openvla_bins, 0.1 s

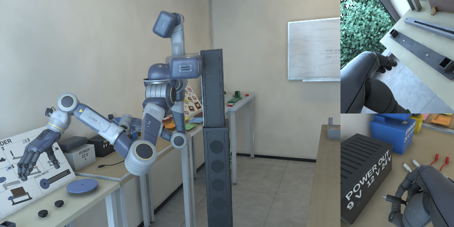R -307 184 1933, -45 83 34, 31 -21 93, 1, tips 18 34 107, 19 56 108, 7 45 63, -10 42 56, -22 42 51. L -428 187 1075, 0 98 22, 70 -16 69, 96, tips 15 12 123, 21 -106 124, 4 -106 125, -13 -107 122, -28 -104 102. Base. Camera 610, -7 -98 -20

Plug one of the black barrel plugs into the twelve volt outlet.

127 133 136 129 138 129 0 128 128 128 128 128 128 128 128 128 128 128 128 128 128 128 128 128 128 128 128 128 255 128 128 128 128 128 128 128 128 128 128 128 128 128 128 128 128 128 128
